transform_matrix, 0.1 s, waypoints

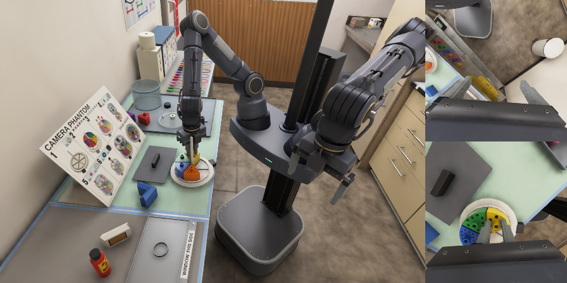R 411 -160 76, 0 0 -100, -100 2 0, 23. L 397 323 307, 0 0 -100, 0 100 0, 110. Base. Camera 854 459 758, -52 -58 -63, -76 64 4
right matrix: -0.022 -1.000 0.002 0.411 -1.000 0.022 -0.001 -0.160 0.001 -0.002 -1.000 0.076; gripper: 0.023
left matrix: -1.000 0.000 -0.002 0.397 0.000 1.000 0.001 0.323 0.002 0.001 -1.000 0.307; gripper: 0.110
base: 0.000 0.000 0.000

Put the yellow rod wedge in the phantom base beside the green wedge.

right matrix: -0.006 -1.000 0.000 0.412 -1.000 0.006 0.000 -0.160 0.000 0.000 -1.000 0.076; gripper: 0.026
left matrix: -1.000 0.000 -0.001 0.397 0.000 1.000 0.001 0.323 0.001 0.001 -1.000 0.307
